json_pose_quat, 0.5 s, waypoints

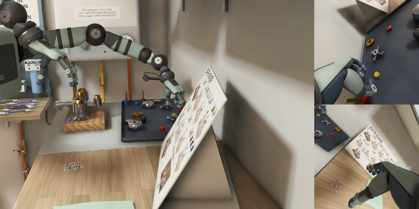R 402 -210 248, 0 0 -100, 100 0 0, 81, tips 13 -10 103, 18 89 104, 3 90 105, -11 90 102. L 670 306 38, 0 1 -100, -77 63 0, 13, tips 14 -21 91, 14 -58 92, 5 -37 62, -8 -34 56. Base. Camera 804 -1101 433, -14 96 -26, 99 14 -2
{"right": {"position": [0.402, -0.210, 0.248], "rotation": [0.000, -0.707, -0.707, 0.001], "gripper": 0.081, "thumb": [0.013, -0.010, 0.103], "index": [0.018, 0.089, 0.104], "middle": [0.003, 0.090, 0.105], "ring": [-0.011, 0.090, 0.102]}, "left": {"position": [0.670, 0.306, 0.038], "rotation": [0.003, -0.428, 0.904, 0.002], "gripper": 0.013, "thumb": [0.014, -0.021, 0.091], "index": [0.014, -0.058, 0.092], "middle": [0.005, -0.037, 0.062], "ring": [-0.008, -0.034, 0.056]}, "base": [0.000, 0.000, 0.000]}

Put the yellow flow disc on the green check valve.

{"right": {"position": [0.403, -0.210, 0.248], "rotation": [0.000, -0.707, -0.707, 0.000]}, "left": {"position": [0.671, 0.295, 0.004], "rotation": [0.004, -0.428, 0.904, -0.004], "gripper": 0.014, "middle": [0.005, -0.037, 0.063]}}
